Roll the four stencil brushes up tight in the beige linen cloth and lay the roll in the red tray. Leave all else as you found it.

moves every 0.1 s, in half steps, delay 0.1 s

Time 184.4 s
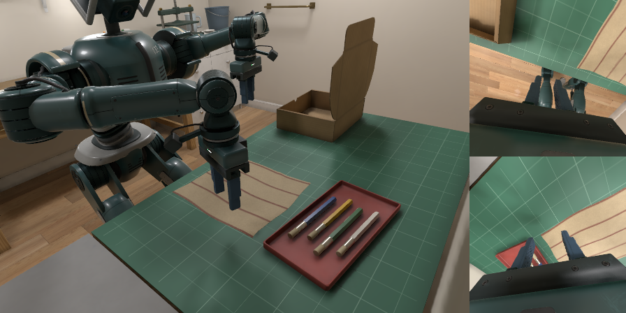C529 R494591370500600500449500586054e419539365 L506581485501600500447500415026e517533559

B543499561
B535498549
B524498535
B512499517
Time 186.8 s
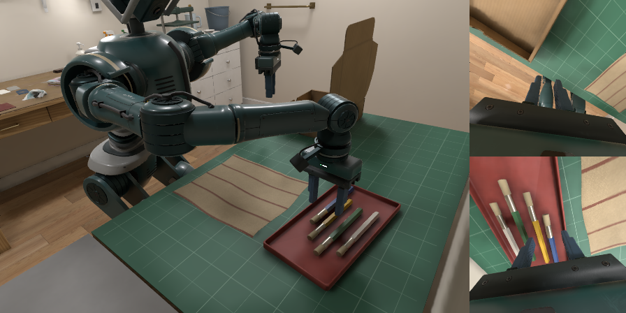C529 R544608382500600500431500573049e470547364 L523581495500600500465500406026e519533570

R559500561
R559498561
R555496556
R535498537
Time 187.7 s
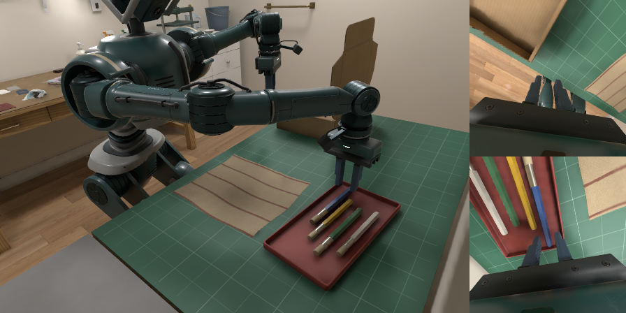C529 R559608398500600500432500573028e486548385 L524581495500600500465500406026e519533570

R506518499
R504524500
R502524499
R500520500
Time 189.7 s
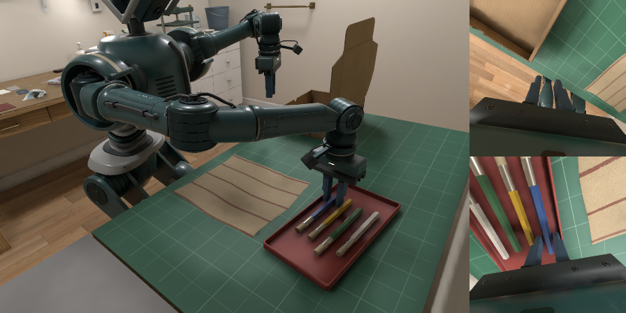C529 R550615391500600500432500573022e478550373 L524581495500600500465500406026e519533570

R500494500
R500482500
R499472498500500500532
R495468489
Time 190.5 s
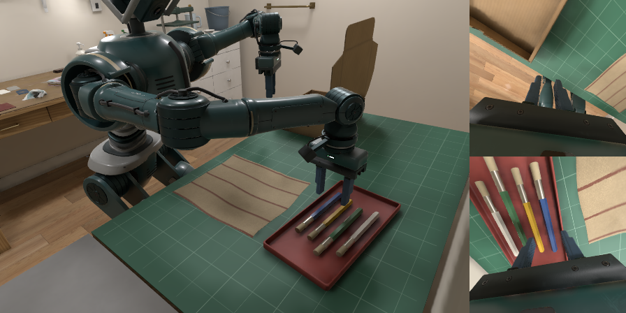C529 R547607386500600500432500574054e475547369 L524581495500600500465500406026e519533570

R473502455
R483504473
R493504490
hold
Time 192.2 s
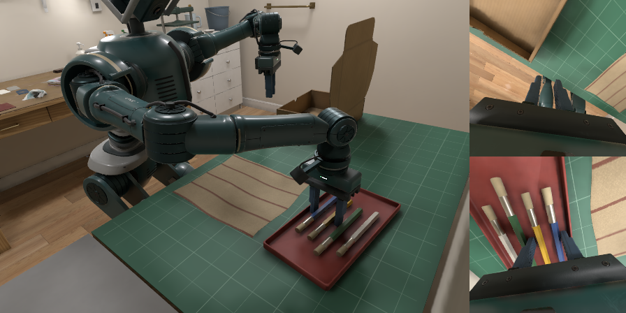C529 R542615379500600500432501574046e470550364 L523581495500600500465500406026e519533570

R496504502
hold
hold
hold
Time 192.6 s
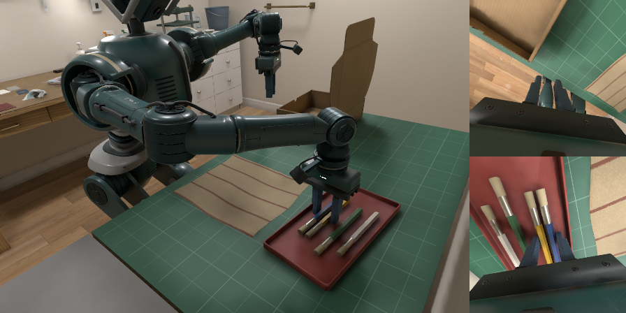C529 R542615379500600500432501574033e470550364 L524581495500600500465500406026e519533570

R496504502501500502496
hold
R495504503500500500496
R496502502500500500496
R496484502
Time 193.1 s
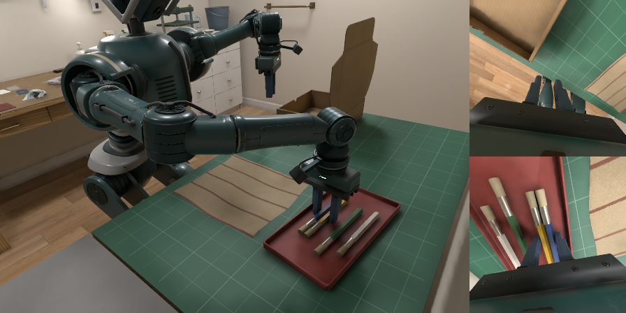C529 R542615379500600500432501573029e469550363 L524581495500600500465500406026e519533570

R496464502501500502496
R490452507
R476456515500498500500
R453472533500496500496
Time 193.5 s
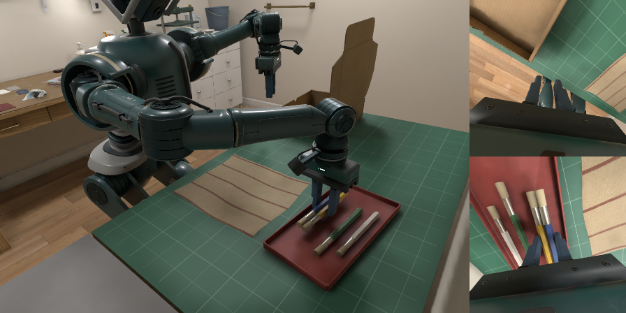C529 R541609380500600500432500574027e469548363 L524581495500600500465500406026e519533570

R431488545500496500500
R419496555500496500500
R418498556501496502500
R416500556501494502500
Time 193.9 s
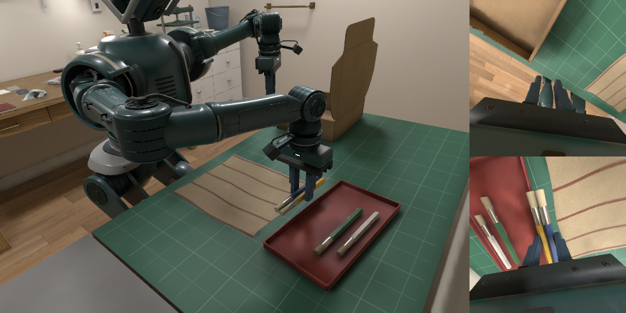C529 R528605389501600500430501572027e461545357 L524581495500600500465500406026e519533570

R414500557501494502500
R414500557501496502500e473496484
R416500556501496502500e480492490
R423504553501496502500
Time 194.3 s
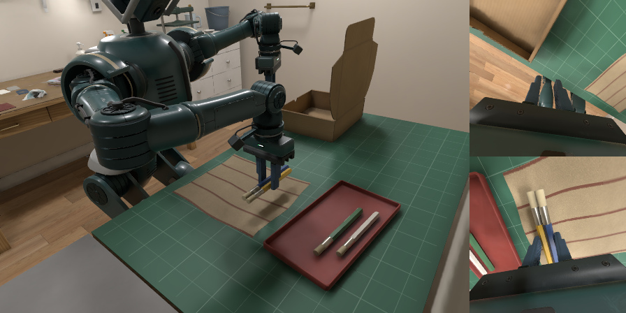C529 R511605401500600500428500569027e454545352 L524581495500600500465500406026e519533570

R435510545501496502500
R456520529
R478528515
R494522505
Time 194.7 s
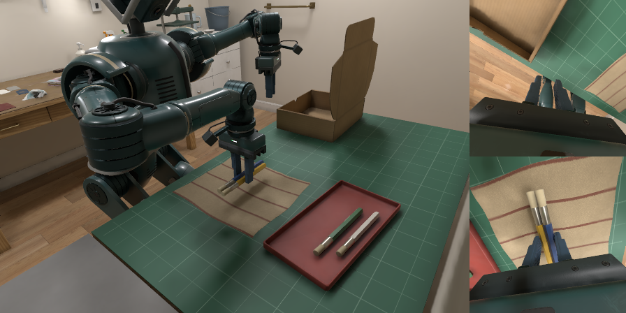C529 R497607410500600500426500567027e452545351 L524581495500600500466500406026e519534570

R499512503500498500505
R500504500
R500502500500500500500
hold
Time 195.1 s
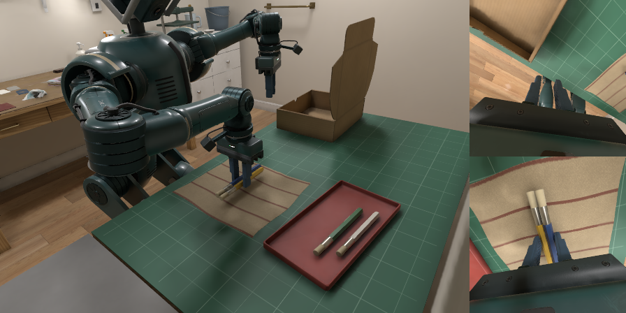C529 R497610411500600500425500566027e453547351 L524581495500600500465500406026e519534570

hold
hold
hold
hold
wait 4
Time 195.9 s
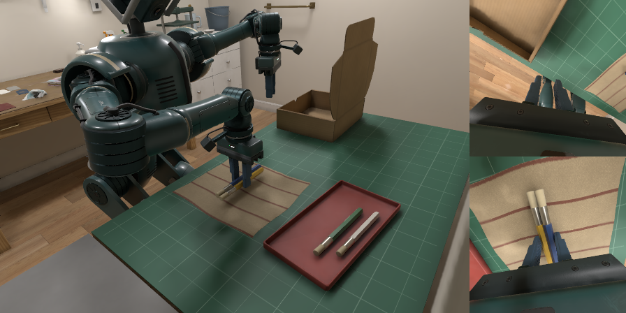C529 R497610411500600500426499567027e453547351 L524581495500600500465500406026e519534570

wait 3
R500510500
R500522500
R500524500
R500518500500500500510
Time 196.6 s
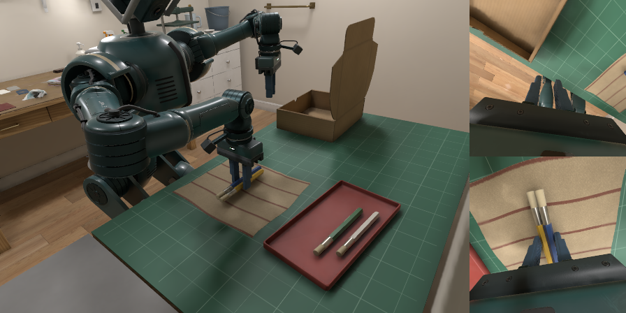C529 R497612411500600500426499567027e453548351 L524581495500600500465500406026e519534570

R500510500500500500505
R500506500500500500507
R500502500
R500494500
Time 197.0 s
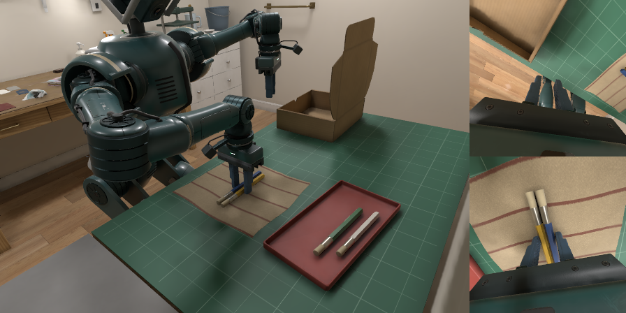C529 R497615411500600500426499567035e453549351 L524581495500600500465500406026e519534570

R500470500
R501448497500500500516
R516440486
R531450472500502500500
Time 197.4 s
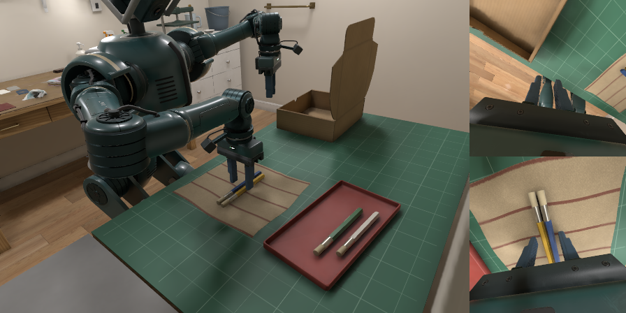C529 R497609411500600500426500567047e452547351 L524581495500600500465500406026e519534570

R556470454e501480502
R574488440500504500500
R582498434500504500500
R583500431500504500500
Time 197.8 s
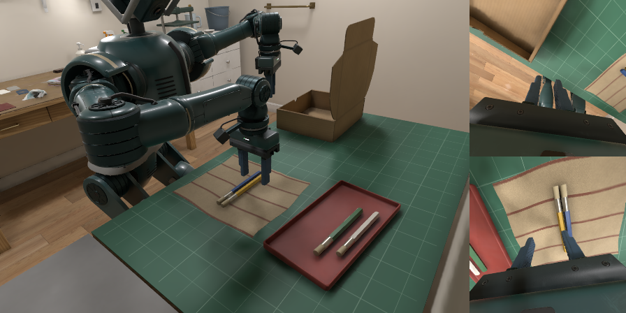C529 R507602402500600501427499568054e452543351 L524581495500600500465500406026e519533570

R585500430500504500500
R583500431500504500500
R584500433499504498500
R584500433499504498500
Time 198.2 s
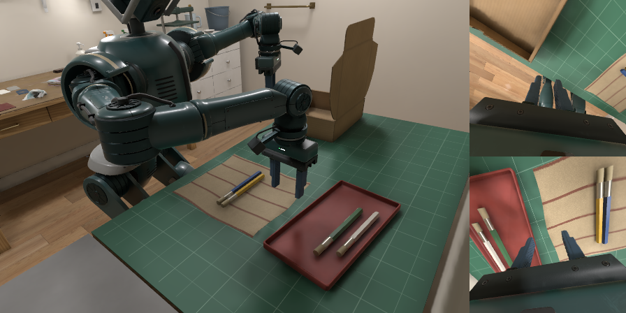C529 R524602387499600501429498570054e458544354 L524581495500600500465500406026e519534570

R585500430499504498500
R584502433499504498500
R574508442499504498500
R560516453
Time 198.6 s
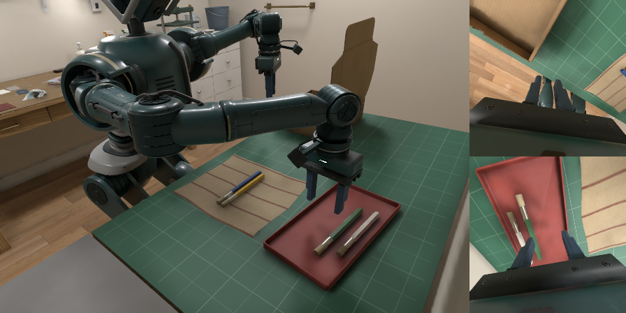C529 R541602373499600501431498572054e468545362 L524581495500600500465500406026e519533570

R539526469497502499500
R519534485
R506526495
R502514499
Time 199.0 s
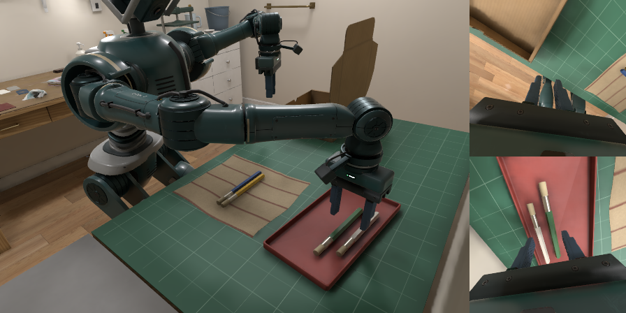C529 R550606366499600501432499573054e476548370 L524581495500600500465500406026e519533570

hold
hold
hold
R501510502
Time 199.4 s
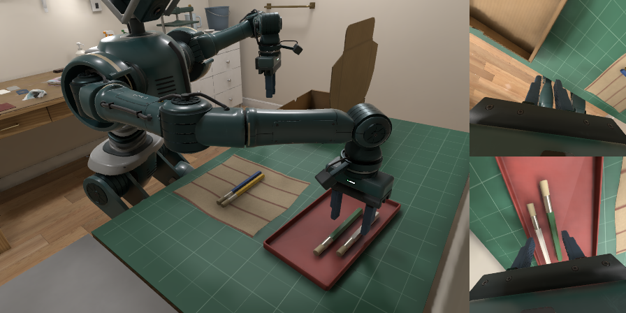C529 R550608365499600500432499573054e476549370 L524581495500600500465500406026e519534570

R503522503499500498500
R503528503
R501524502
R500518500
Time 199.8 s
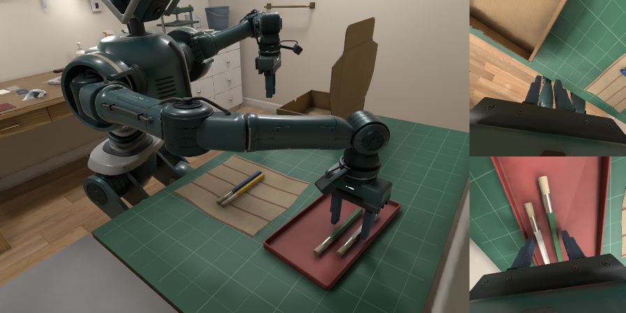C529 R551612366500600500432500573054e476551370 L524581495500600500465500406026e519534570

R500512500500500500479
R500506500
R500504500
hold
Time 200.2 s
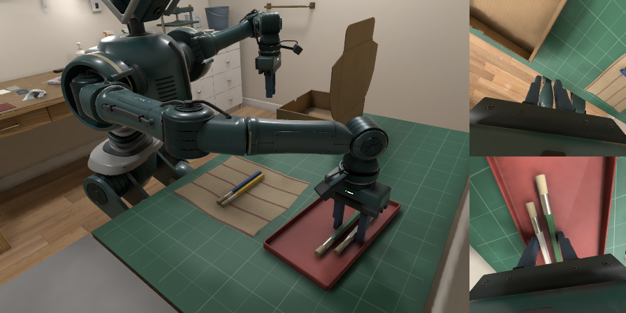C529 R550615366500600500432500573035e476552371 L524581495500600500465500406026e519534570

R498502501
hold
hold
hold
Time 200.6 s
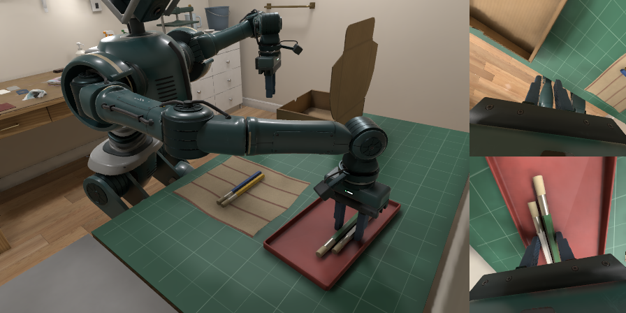C529 R550615366500600500432500573033e476552370 L524581495500600500465500406026e519534570

R498502501500500500496
R496502502
R496502502500500500496
R496498502
R498482501501500502496
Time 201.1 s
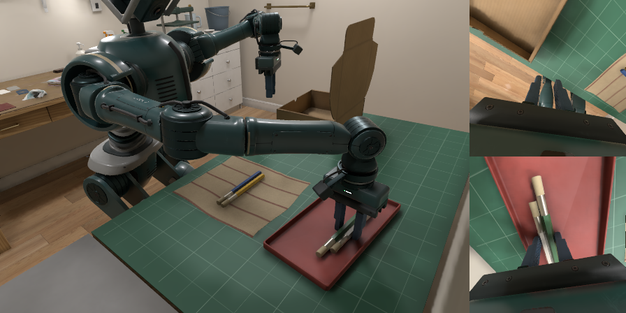C529 R550615366501600500432501573028e475552370 L524581495500600500465500406026e519534570

R498462501
R495450504
R485452511
R467466528500498500505
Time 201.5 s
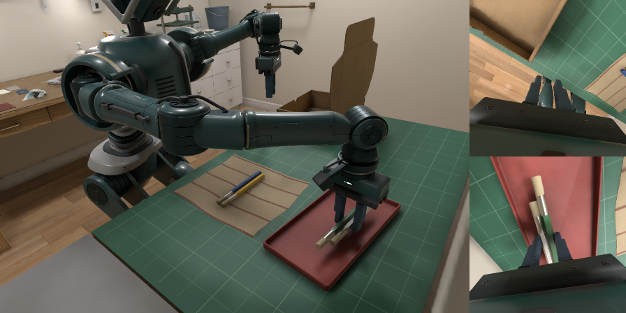C529 R549608367500600500432500573028e475549369 L524581495500600500465500406026e519534570

R444482546e452482454
R429494557500496500500e444486451
R421498563e448486458
R420500565501496502500e454492466
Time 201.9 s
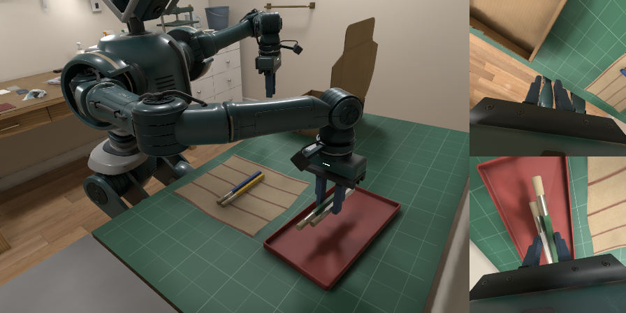C529 R539603375501600499431501572027e466545360 L524581495500600500465500406026e519533570

R420500565501496502500
R420498565501496502500
R420502565501496502500
R420502565501496502500
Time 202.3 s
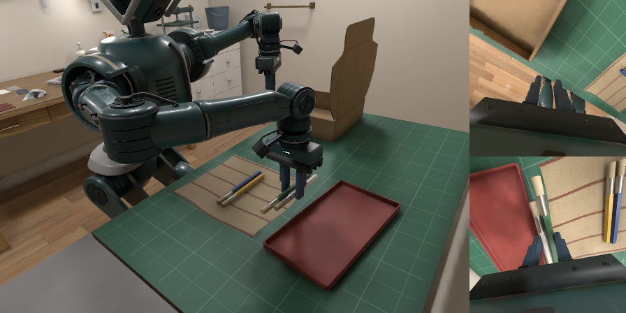C529 R523603389501600499429501570027e457544354 L524581495500600500466500406026e518534570

R420500565501496502500
R422500565501496502500
R428502559500496500500
R447510547
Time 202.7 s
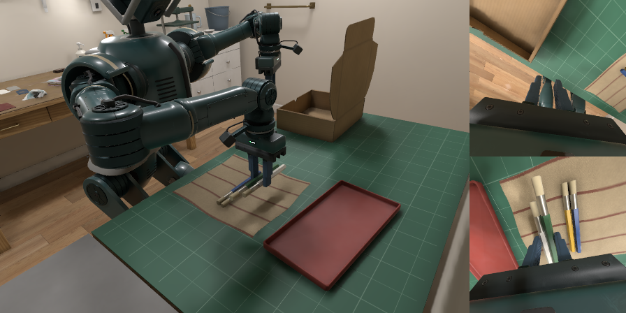C529 R507603402500600499427501568027e453544351 L524581495500600500465500406026e519534570

R465518529503498501500
R484518514
R495510504
hold
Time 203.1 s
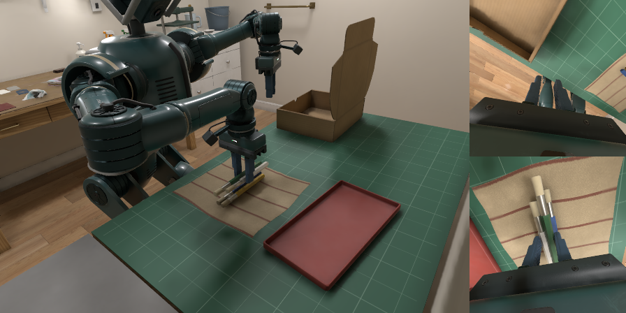C529 R498606409500600500426500567027e452545351 L524581495500600500465500406026e519534570

hold
hold
R500500500
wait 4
R500512500
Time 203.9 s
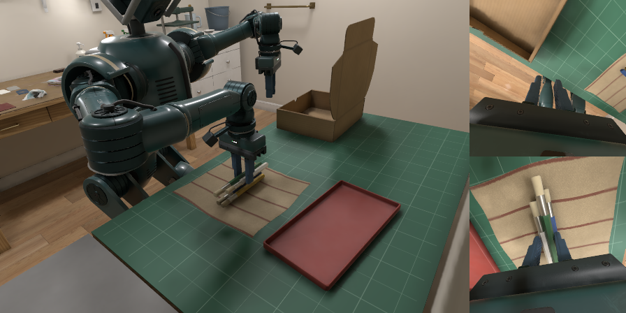C529 R498607410500600500426500567027e452546351 L524581495500600500465500406026e519534570

R500522500
R500524500
R500518500500500500510
R500512500500500500505
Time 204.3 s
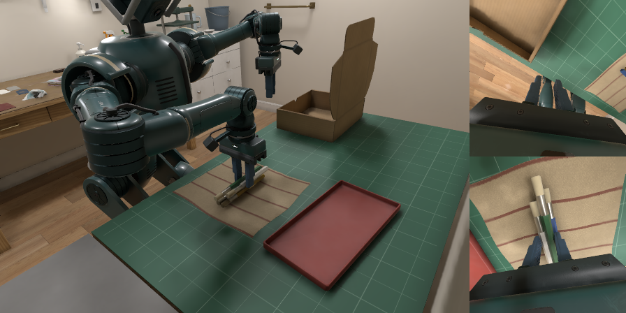C529 R498610410500600501426500567027e452547351 L524581495500600500465500406026e519534570

R500506500500500500510
hold
R500498500500500500514
R500496500
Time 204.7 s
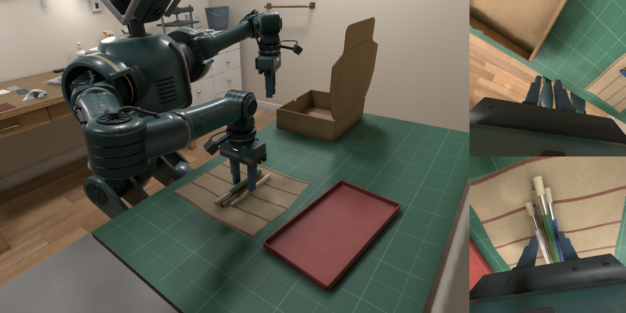C529 R498612409500600500426500567041e452548351 L524581495500600500465500406026e519534570

R500492500
R500474500e501482502
R500456500e497474499
R499444498e496470500
